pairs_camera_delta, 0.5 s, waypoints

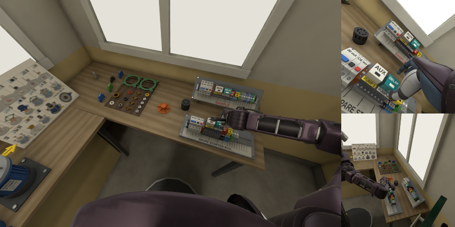R 257 40 614, 1 56 83, 33 -78 53, 32, tips 13 8 104, 13 68 106, 6 37 55, -8 35 49, -18 34 44. Base. Camera 666, 0 -56 -83

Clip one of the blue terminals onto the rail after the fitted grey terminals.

position x=+17 y=-49 z=-3 rotation rx=+0.0 ry=+5.7 rz=+8.8 grip=+12 thumb thumb_x=-1 thumb_y=-8 thumb_z=+0 index index_x=+0 index_y=+10 index_z=+0 middle middle_x=+0 middle_y=+0 middle_z=+6 ring ring_x=+0 ring_y=+0 ring_z=+5 little little_x=+0 little_y=+0 little_z=+3
